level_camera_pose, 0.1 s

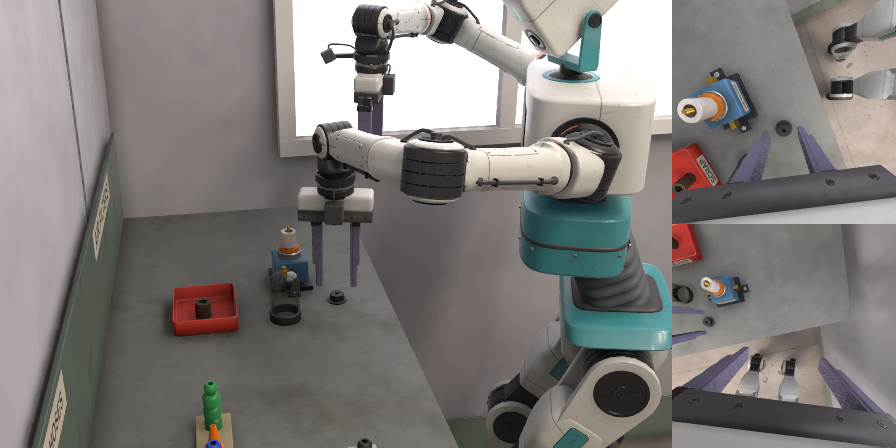R 65 549 1644, 0 100 0, 20 0 98, 128. L -5 702 1395, 0 100 0, 100 0 -9, 50. Camera 748, 0 39 92, 100 1 0
R516637661500600500520500598128 L499675599500600500600500491050

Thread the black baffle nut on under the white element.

L499676599500600500600500492050
